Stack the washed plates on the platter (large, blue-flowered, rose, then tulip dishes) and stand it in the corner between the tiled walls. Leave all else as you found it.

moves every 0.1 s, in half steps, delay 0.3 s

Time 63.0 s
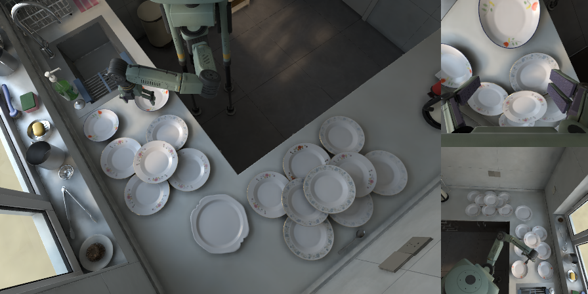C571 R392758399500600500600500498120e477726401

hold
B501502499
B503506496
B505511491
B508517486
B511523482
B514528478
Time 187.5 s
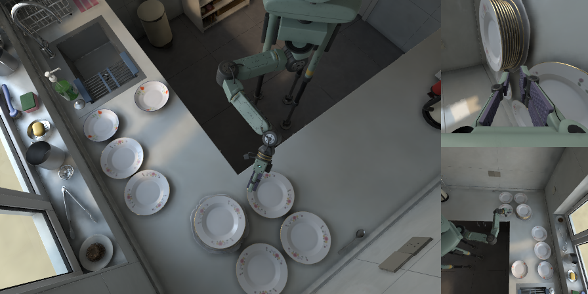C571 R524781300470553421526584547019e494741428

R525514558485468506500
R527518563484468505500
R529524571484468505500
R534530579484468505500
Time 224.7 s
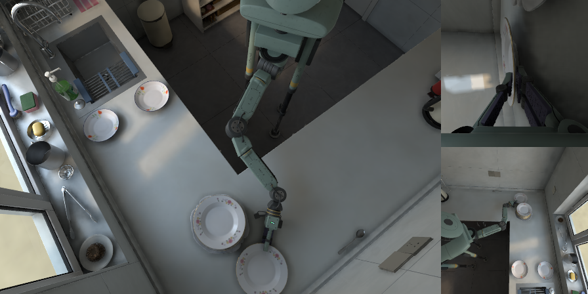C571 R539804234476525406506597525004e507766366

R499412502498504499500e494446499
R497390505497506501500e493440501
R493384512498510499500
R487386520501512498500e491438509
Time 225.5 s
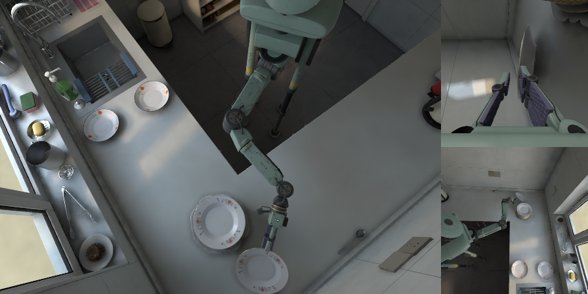C571 R537774237469528409509596526016e504750366

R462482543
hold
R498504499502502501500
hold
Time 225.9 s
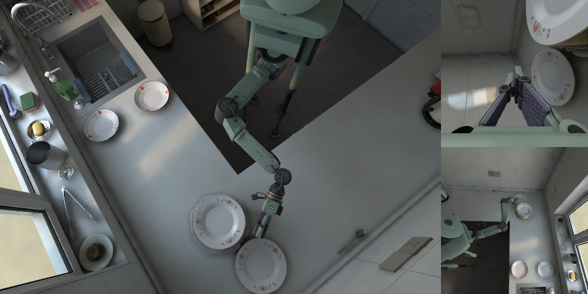C571 R526760251460530413513595527000e496739374

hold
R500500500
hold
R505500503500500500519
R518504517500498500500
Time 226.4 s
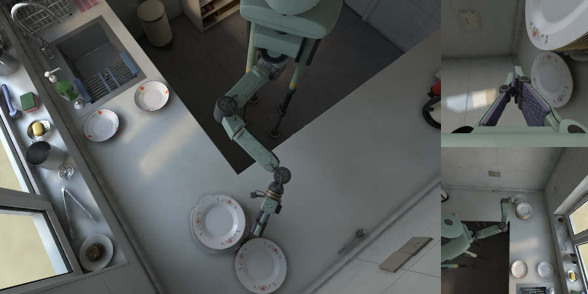C571 R526761251459530414513595527000e495738375

R534516528500496500500
R549546532497492501500
R556576527497488501500e495534497
R549596514497484501500e496544495
R542604503496482503500e496554495
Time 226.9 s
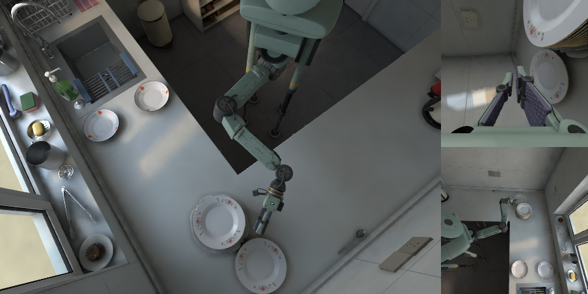C571 R531763255461530413512595527014e494740375

R529610493496484503500e499568493
R518606489497486501500e501566494
R508584486497490501500
R501560489
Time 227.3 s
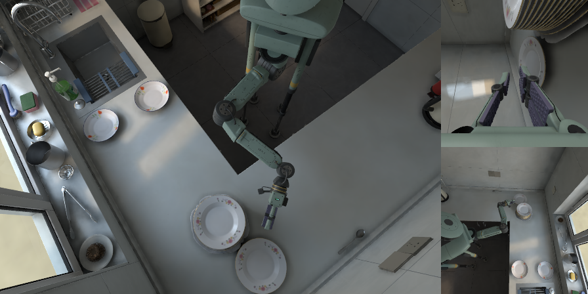C571 R539780258469528409509596526019e493747375

R499530493
hold
R500500500
hold
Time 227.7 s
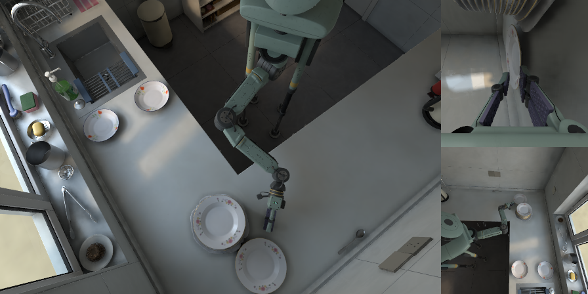C571 R542798255476526406506597525019e494759373

R498504495
R492514470500498500500
R486524447498498499500e523516483
R483524440e532514476
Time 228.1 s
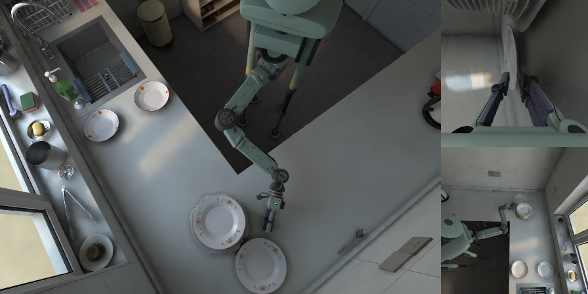C571 R542800255476526406506597525019e494760373

R486514447e531508478
R489504462
R493502476500500500481
R495500488
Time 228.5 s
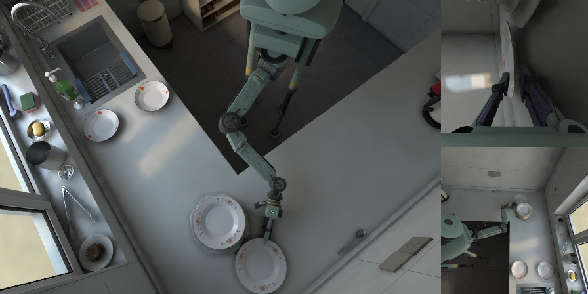C571 R539804243476525406506597524019e500763369

R500498496
hold
R501492498
R502472497
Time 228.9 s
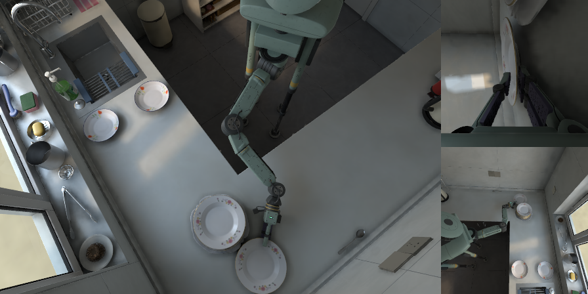C571 R538804240477525406506597524009e502764368

R503446490
R504416481500504500500
R503398474497506501500
R499390472497508501500e529438482
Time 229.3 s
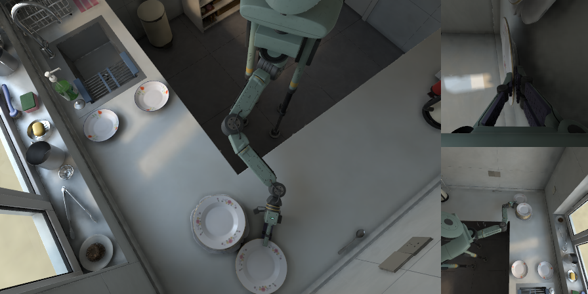C571 R538799239477526406507596525004e502761368

R492394477497510501500
R477392492497514501500
R464402512498514499500
R445422538498514499500e471452523
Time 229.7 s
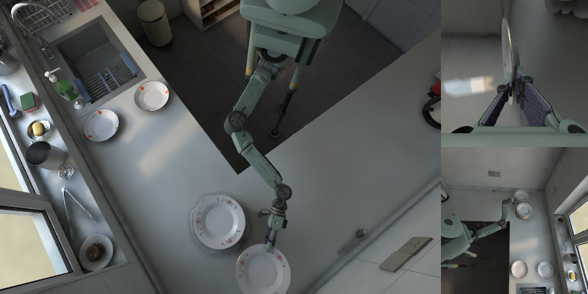C571 R538781234472528408508596527004e506752365

R433442559500516500500e453454538
R430464576500516500500e444464547
R433476584500516500500e440470554
R437488588500514500500e441476556
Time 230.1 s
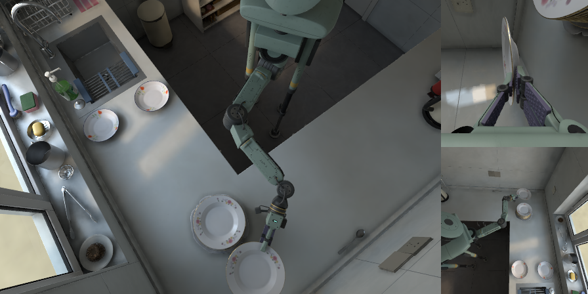C571 R528762240461530413513595528004e502738369

R439494592500512500500e441480561
R444500592500510500500e444484563
R444504592500510500500e446486568
R444514592500510500500e448492569
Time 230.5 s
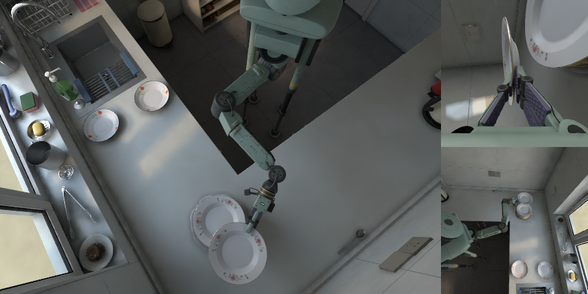C571 R516759256454532417516595528004e493733378

R446524584500508500500e452504565
R462536559e465514547
R475542536e478520527
R489530515497502501500e491514509
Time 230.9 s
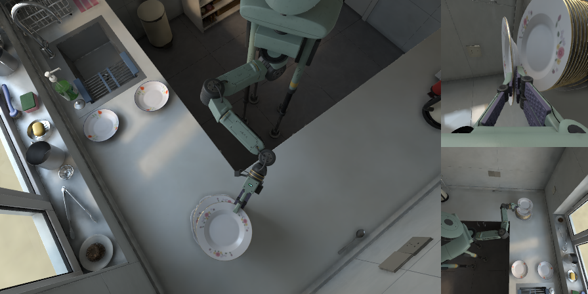C571 R504761275449534421519594528004e481730392

R497510505
hold
hold
hold
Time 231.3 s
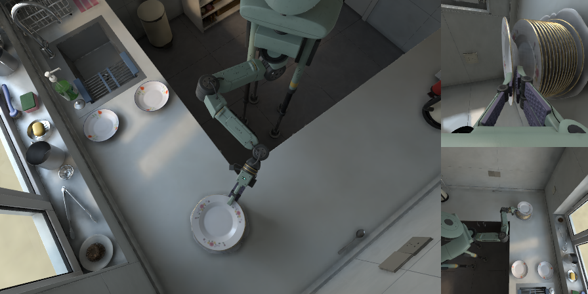C571 R499768282447535422520594528004e476733399

R500500500
R498510499
R499520497
R499520497
R500514500
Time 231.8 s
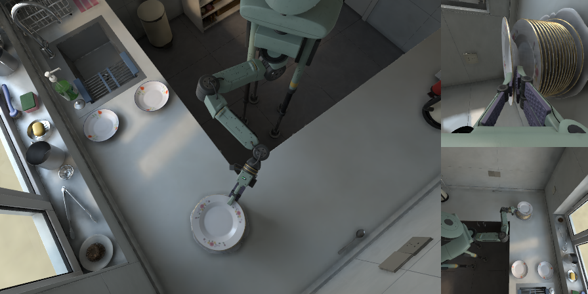C571 R500768282447535422520594528004e476733399

R499508502
R500506500500500500514
R500502500500500500511
hold
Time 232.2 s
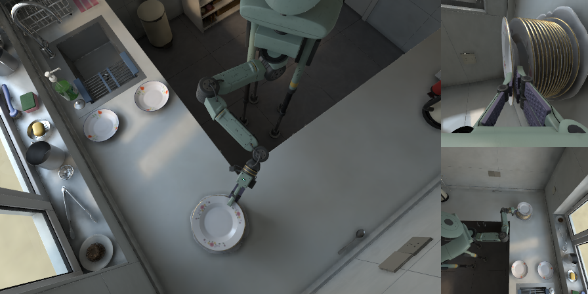C571 R499772281448535422520594528004e475736398

hold
R498498499503500499506
R497496496514500492500
R496492495525500484500
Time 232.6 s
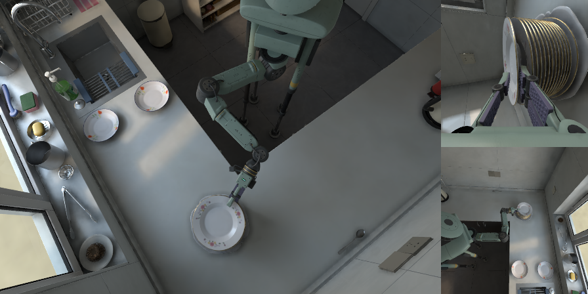C571 R500772281448535422520594529017e475736398

R496494495531500478500e511472497
R497498496533500477500
R499498497533500477500
R503500499531498478500
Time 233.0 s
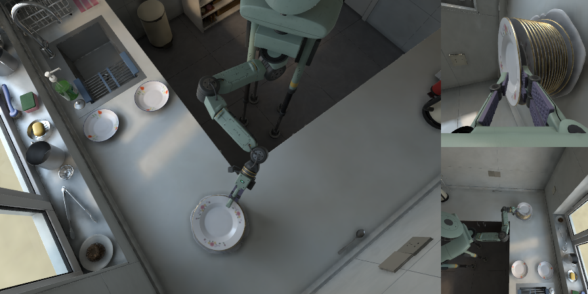C571 R499772281451548427527588540024e476734398

R507500508518498487500
R512498516507500495500
R516496525
R520494530
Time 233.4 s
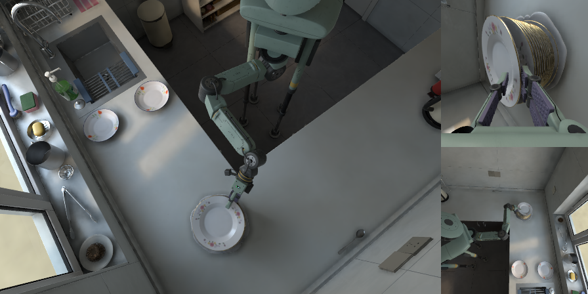C571 R499772281461570441539571559023e479731395

R528492541e494482519
R530492553500500500496e492478527
R515492575500502500500e481480547
R488496592500506500500e472486567
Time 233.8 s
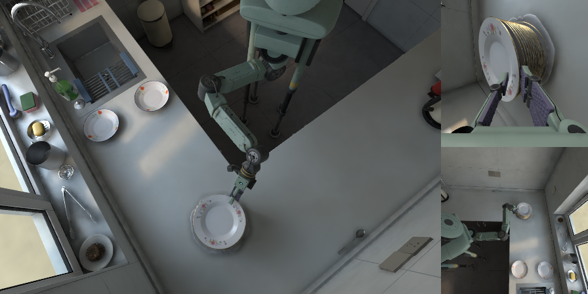C571 R503771287461571442540570559023e478729398

R460498597500512500500e468494578
R442502596502518501500e462524575
R430506592501522503500e466528573
R423508588501526503500
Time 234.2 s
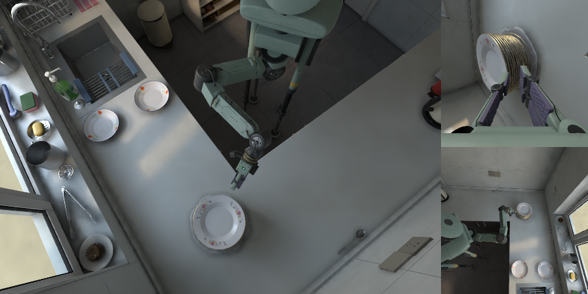C571 R504769302459570442541571557020e474726407

R422506587501530503500
R422508587501532503500
R420512586501534503500e491498569
R419512588499538502500e495496566
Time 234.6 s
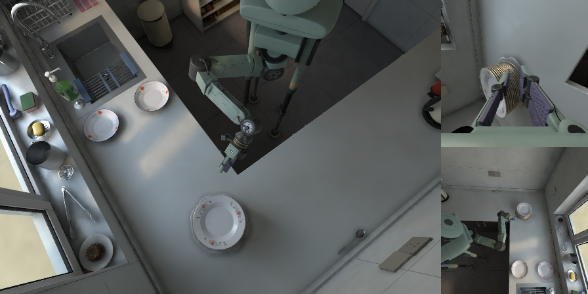C571 R487770323448569450550572548020e466730427

R422510590499540502500e498496561
R426512591501540503500e498498561
R429514593501538503500e504494559
R433512591500538504500e509482558
